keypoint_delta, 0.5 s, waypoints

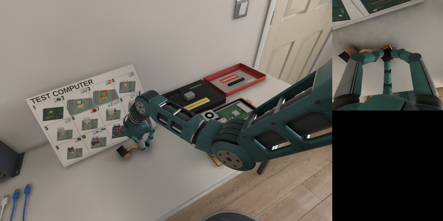R -160 528 392, 0 100 0, 95 0 -31, 20, tips 0 -19 151, 15 8 151, -16 9 151. Base. Camera 559, -9 67 74, 99 13 0

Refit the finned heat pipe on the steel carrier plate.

R500485500515500495486500505t500523487i474484481m528481479 B500500500
